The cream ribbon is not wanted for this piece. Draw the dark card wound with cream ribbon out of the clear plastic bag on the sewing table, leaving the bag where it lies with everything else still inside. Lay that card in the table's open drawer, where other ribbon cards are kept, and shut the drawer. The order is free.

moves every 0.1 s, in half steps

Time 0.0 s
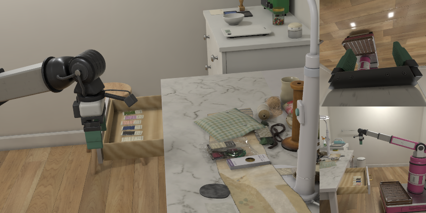C522 R447641559500600500502500400094e424599567

R500498500
R507500510503504498500
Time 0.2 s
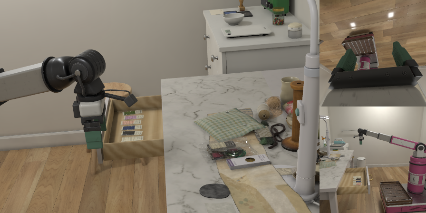C522 R447641559500600500502500400094e424599567

R517502522510510493500
R535506542519520485500
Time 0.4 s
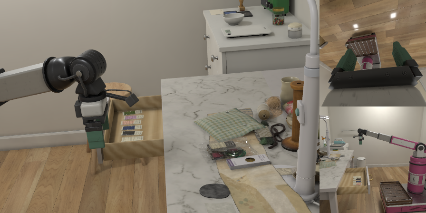C522 R449642561503600504498504400094e424599568

R553508561528530477500
R567510578533536471500
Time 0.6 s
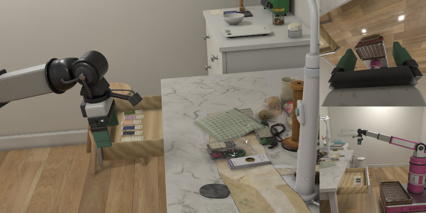C522 R455643568513598513487515402094e425601569

R574510585538542467500
R576510589540544466500
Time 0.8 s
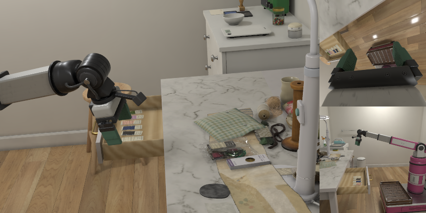C522 R460644574523595520479525406094e426604572

R577510590543544467500
R579508589542544465500
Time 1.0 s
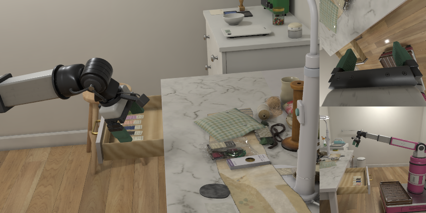C522 R470645586541586531467545417094e426608577

R578508585542544465500
R577508586542544465500
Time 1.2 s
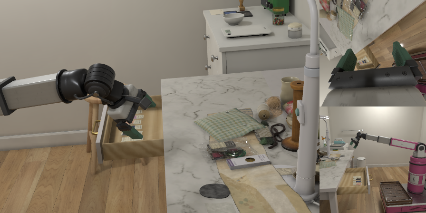C522 R478647594555576535461560430094e427613582

R577508583542544465500
R577506583542544465500
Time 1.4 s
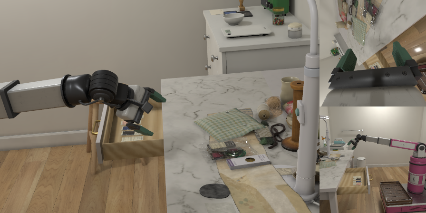C522 R483647601565567536460571442094e427619589

R576506582542546465500
R573506581542544465500
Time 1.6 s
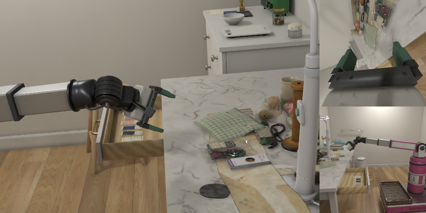C522 R493648611581550532462585463094e429625597

R574508578540544466500
R569514564535538469500
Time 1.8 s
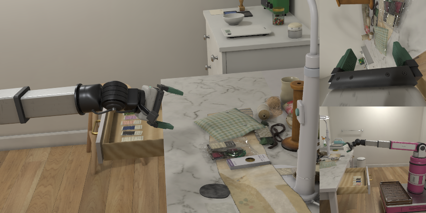C522 R500649618590536525468593481094e431632607

R563522547529532476500
R552534521519522482500
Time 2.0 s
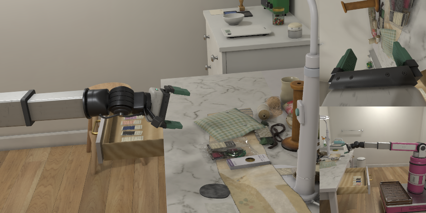C522 R506652622594527519474596493094e434638614

R543544500
R532542486502504496500
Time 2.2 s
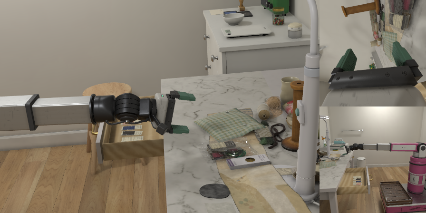C522 R509655622595525517476597495094e438644616

R523532487
R512518492
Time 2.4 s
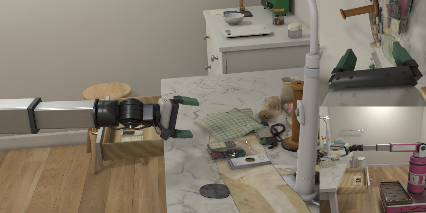C522 R512660621596524517476597496094e440647615

hold
hold
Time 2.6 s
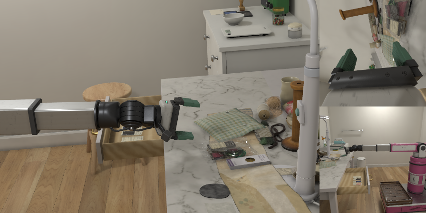C522 R512660620596524517476597495094e441648615

R500498500
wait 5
R504506492
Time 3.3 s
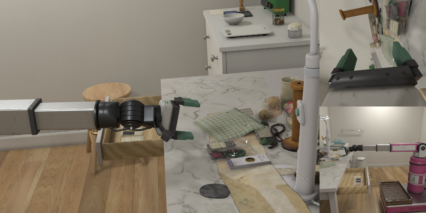C522 R512660620596524517476597495094e441648615

R507518481500498500500
R511534469
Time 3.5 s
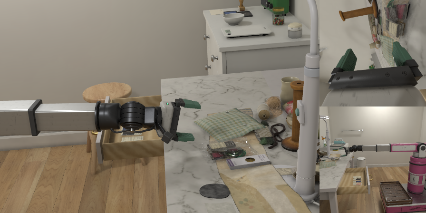C522 R513661619596524517476597495094e441650613

R514542464500496500500
R518542469
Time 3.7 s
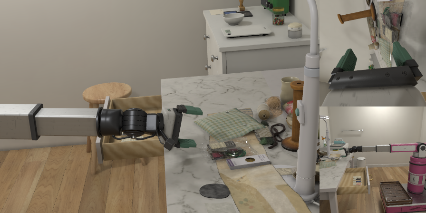C522 R514666615595524518477597495094e443653609

R521536477
R526524492
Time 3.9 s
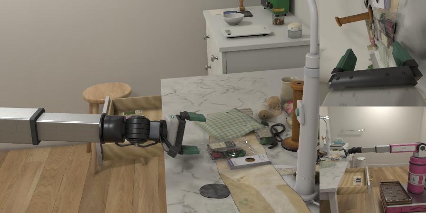C522 R516670613595524519477597495094e445657607

R532514501
R533504507
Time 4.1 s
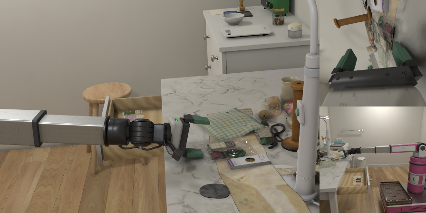C522 R519671613595524519477597495094e448658607

R528498506
R518488505
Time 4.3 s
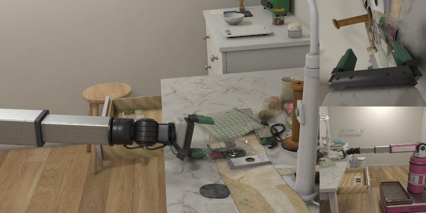C522 R522671613595524519477597495094e451659607

R508480502
R506470501
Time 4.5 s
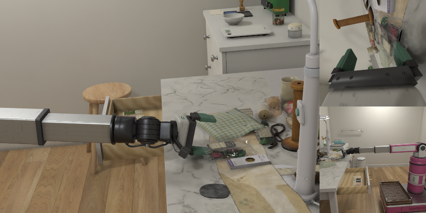C522 R523670614595524519477597495094e452657607

R506466501
R508470502
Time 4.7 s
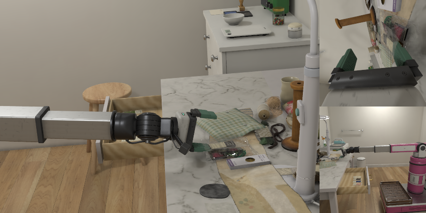C522 R524667614595524519476597495094e452654608

R508482502
R508496502
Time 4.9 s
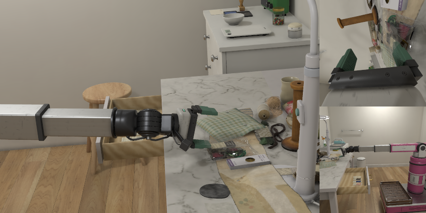C522 R525665614595524519476597495094e453652608

R506506501
R504508499
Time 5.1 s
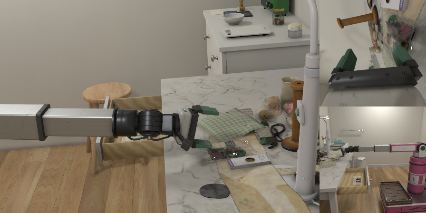C522 R525665614595524519476597495094e454653608

hold
hold
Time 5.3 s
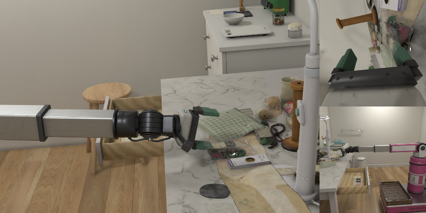C522 R525666614595524519476597495094e454654608

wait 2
R509500506
R516504509
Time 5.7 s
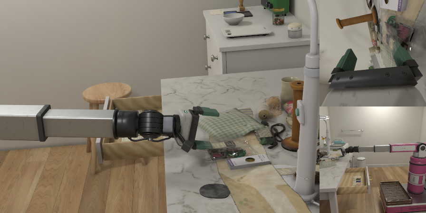C522 R526666614595524519477597495094e454654608

R516508509
R508510504
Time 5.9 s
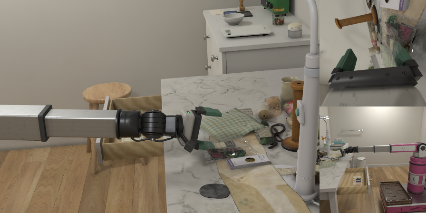C522 R528667615595524519476597495094e456654609

R502508503
R496506501
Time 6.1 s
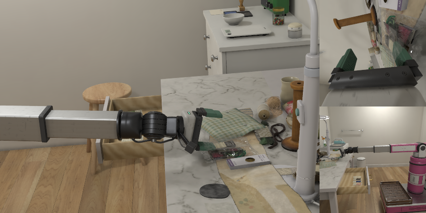C522 R528668615595524519477597495094e457655609

R489504498
R482502498
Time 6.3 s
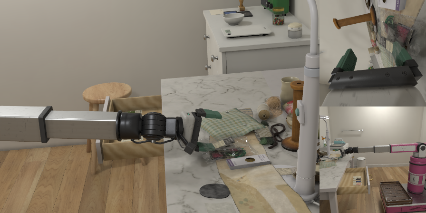C522 R527668615595524519477597495094e456656609

R479504497
R478504496
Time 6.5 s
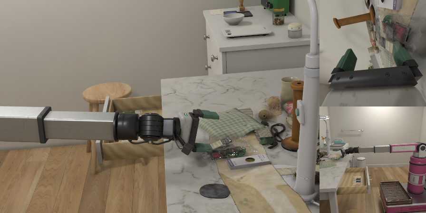C522 R525669615595524519477597495094e454656609

R479504494
R481502496
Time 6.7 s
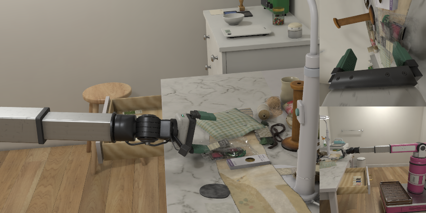C522 R523669614595524519477597495094e451657608

R483502497
R486500497
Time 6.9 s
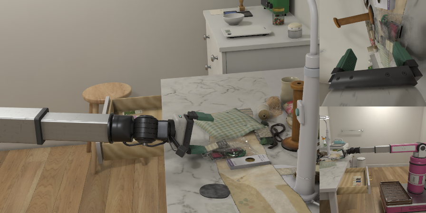C522 R521670614595524519477597495094e450657608

R492492498
R494486499
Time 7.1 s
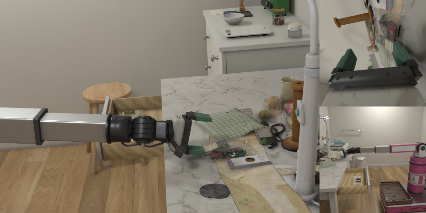C522 R520669614595524519477597495094e449657608

R499488498
R500494500
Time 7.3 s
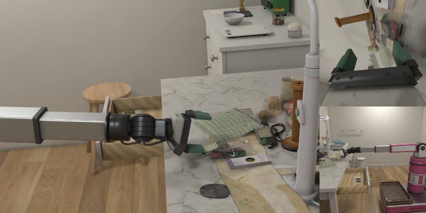C522 R520668614595524519476597495094e448656608

hold
hold
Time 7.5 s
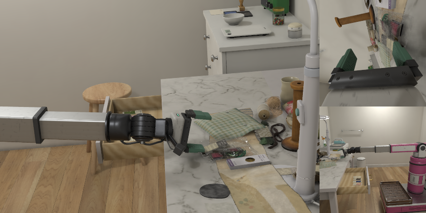C522 R520668614595524519476597495094e448655608

hold
R499498498
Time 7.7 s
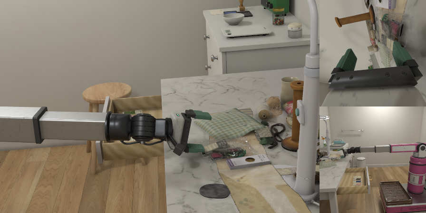C522 R520668614595524519476597495094e448655608

R492494498
R483490499
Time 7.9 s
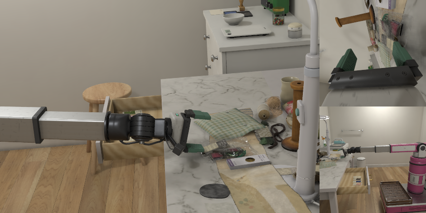C522 R519667614595524519477597495094e448655608

R471488500497496502500
R464488500492492506493
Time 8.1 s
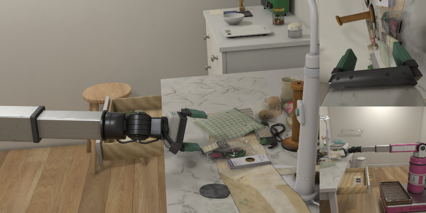C522 R516666614595525520476597493094e445654608

R462494501482482512500
R467502505472472516486
